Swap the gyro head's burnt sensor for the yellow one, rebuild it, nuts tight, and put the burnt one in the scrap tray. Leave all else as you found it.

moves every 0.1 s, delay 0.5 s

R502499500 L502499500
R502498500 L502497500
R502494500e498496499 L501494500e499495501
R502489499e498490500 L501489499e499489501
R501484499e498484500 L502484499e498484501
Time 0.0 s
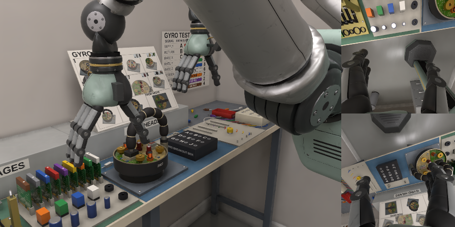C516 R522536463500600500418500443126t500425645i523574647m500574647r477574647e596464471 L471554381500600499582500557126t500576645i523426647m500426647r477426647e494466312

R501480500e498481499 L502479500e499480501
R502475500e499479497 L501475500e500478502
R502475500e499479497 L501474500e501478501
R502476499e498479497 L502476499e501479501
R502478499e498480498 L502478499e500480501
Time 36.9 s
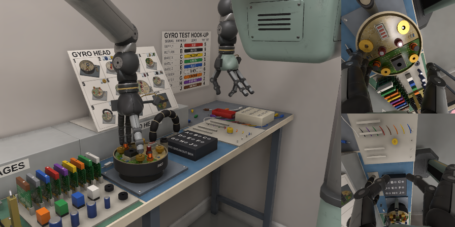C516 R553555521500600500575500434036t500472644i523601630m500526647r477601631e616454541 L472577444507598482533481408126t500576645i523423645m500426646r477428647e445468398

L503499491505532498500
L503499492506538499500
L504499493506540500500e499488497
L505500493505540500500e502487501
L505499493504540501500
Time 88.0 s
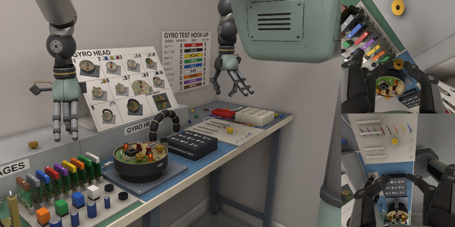C516 R553555521500600500575500434036t500472644i523601630m500526647r477601631e617454541 L425566448500600500479500598019t500520644i523420645m500484646r477419644e440462382

L492518499500491500500
L496521499500496500500
L499518499
L501511499
L501504498
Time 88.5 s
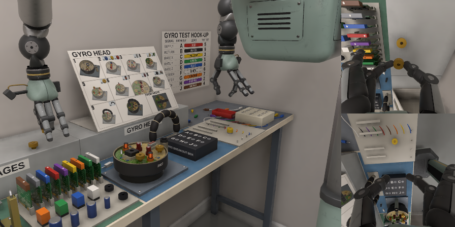C516 R553555521500600500575500434036t500472644i523601630m500526647r477601631e617454541 L409567449500600500430500571019t500520644i523421645m500484646r477419644e441466387

hold
hold
hold
L501502498t500496499m500507498
Lt500501500m500501500
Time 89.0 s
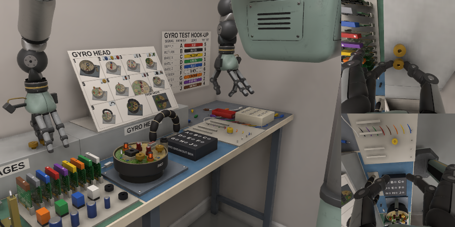C516 R553555522500600500575500434036t500472644i523601630m500526647r477601631e617454541 L407575449500600500425500567019t500520644i523421645m500484646r477419644e443472391

Lm500499500
Lt500501500
Lt500501500m500499500
Lt500501500m500499500
Lt500505500i500498499m500494500r500499499
Lt500506500i500488493m500492500r500489493
Li500483490m500491500r500486492
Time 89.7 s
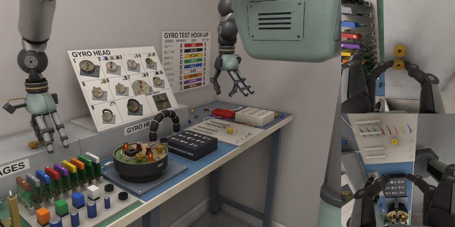C516 R553555521500600500575500434036t500472644i523601630m500526647r477601631e617454541 L407576449500600500425500567021t500522644i523421645m500483647r477419644e443473391

Li500483489m500493500r500485490
L501495499i500489492r500488491
L501487499t500500501i500492493m500499500r500491493
L503479499t500496499i500496497m500507499r500496497
L507474498500502500500t500493498i500501501m500513497r500503502
L518479495500508500500t500499500i500498498m500501501r500499499
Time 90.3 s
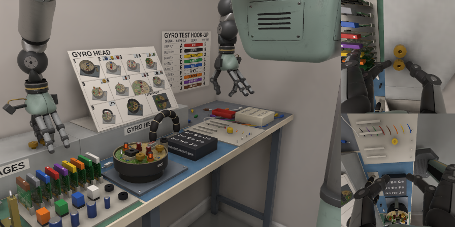C516 R553555521500600500575500434036t500472644i523601630m500526647r477601631e617454541 L407576449500600500426500567033t500527645i523411639m500476646r477410639e443473390

L534489492500514500500t500499500m500500501r500498498
L546497490500519500500t500502501m500495502
L550499489500521500500i500497497e496493481
L551499488500520499500e499493487
L551500489500520499500
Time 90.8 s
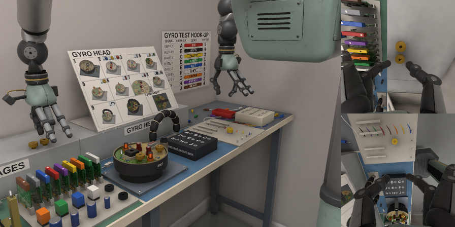C516 R553555521500600500575500434036t500472644i523601630m500526647r477601631e617454541 L408568449500600500426500568029t500525644i523400631m500478645r477400631e441468388

L550500489500521500500i500496497
L550500488500521500500
L550499489500521499500i500498498
L550499489500521499500
L549500489500520499500
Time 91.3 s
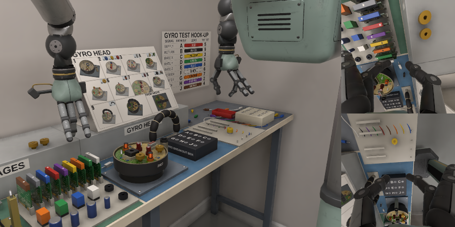C516 R553555521500600500575500434036t500472644i523601630m500526647r477601631e617454541 L431566443500600500453500588032t500526645i523400631m500476647r477398629e439463376

L548501489500520500500e502498513
L542507490500517500500
L534516492500513500500
L522524494499509499500
L509527496
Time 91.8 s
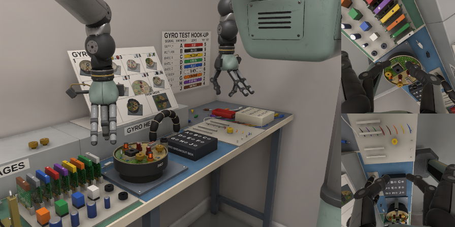C516 R553555521500600500575500434036t500472644i523601630m500526647r477601631e617453541 L459566437500600500492500600032t500526645i523397629m500476647r477398629e439462373

L501523498500501500500
L500518498
L500512499
hold
hold
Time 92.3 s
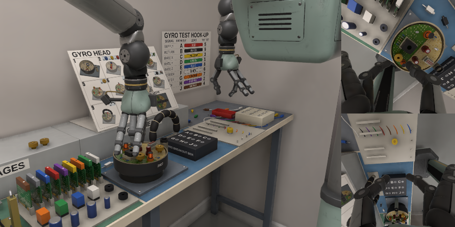C516 R553555522500600500575500434036t500472644i523601630m500526647r477601631e617454541 L479572433500600500521500598032t500526645i523397629m500476647r477398629e440466381

hold
Lt500497500m500504500
Lt500496500m500505500
Lt500496500m500505500
Lt500496500m500505500
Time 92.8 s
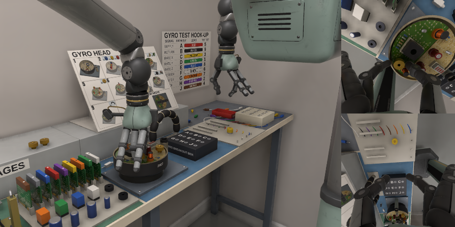C516 R553555521500600500575500434036t500472644i523601630m500526647r477601631e617454541 L479581433500600500522500598032t500526645i523397629m500476647r477398629e440472382

Lt500501500m500505500
Lt500501500m500505500
Lt500498500m500503499
Lt500494498i500503502m500506497r500502502
L501500499t500490498i500506505m500510496r500506505
Lt500491497i500506505m500510496
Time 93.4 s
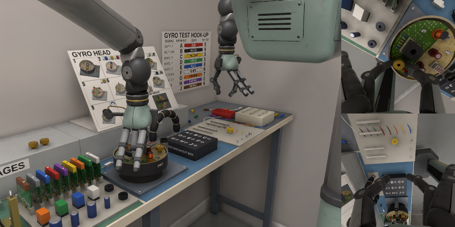C516 R553555522500600500575500434036t500472644i523601630m500526647r477601631e617454541 L479581433500600500522500598024t500523645i523397629m500481647r477398629e440472382

L501495499i500506505m500511496r500506505
L500486499i500506505r500506505
L499475499500499500500t500492498i500507505r500507505
L497466500501498500500i500507504m500512496r500507505
L487468504500494500500i500507504
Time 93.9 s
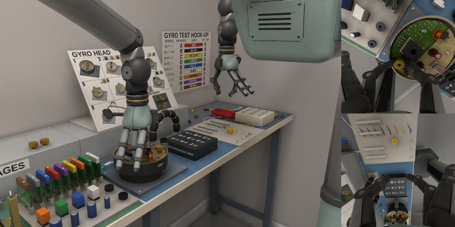C516 R553555521500600500575500434036t500472644i523601630m500526647r477601631e617454541 L479581433500600500522500598021t500522645i523400631m500484646r477399631e440472382

L472479509500488500500i500507504r500505503
L461490512500482499500t500492497i500507504e499491491
L454497514500479499500i500507504m500513495
L451499515500478500500r500503502
L450500515500477500500
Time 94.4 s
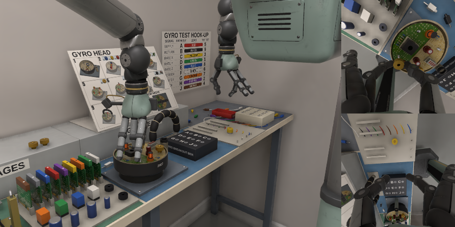C516 R553555522500600500575500434036t500472644i523601630m500526647r477601631e617454541 L478571433500600500520500598020t500521645i523410639m500484646r477409639e440466379

L450499515500477501500
L450499515500477501500
L450499515500477501500i500501500r500499499
L450499514500478501500
L451500514500478500500
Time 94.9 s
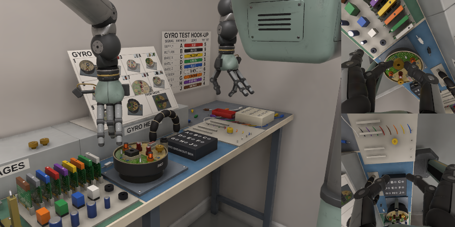C516 R553555522500600500575500434036t500472644i523601630m500526647r477601631e617454541 L457566440501600500487500599020t500521644i523420644m500484646r477415642e439462376

L454500514501479500500i500501500r500502501
L463507511501483501500
L478518505500490502500
L491522501500496501500
L497519499
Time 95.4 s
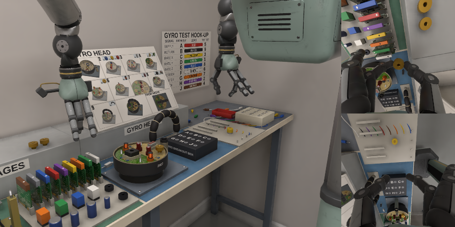C516 R553555521500600500575500434036t500472644i523601630m500526647r477601631e617454541 L429566450500600499445501584020t500521644i523422645m500484646r477416643e440465382

L500512498
L501505499
L501501499500500501500
hold
hold
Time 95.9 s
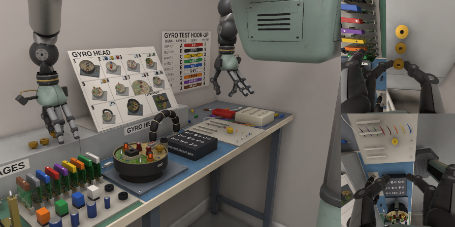C516 R553555522500600500575500434036t500472644i523601630m500526647r477601631e617454541 L413573455501600500426501567020t500521644i523423645m500484646r477417643e443471394

Lt500496499m500507498
Lt500501500m500501500
Lm500499500
Lt500501500
L501500498t500501500
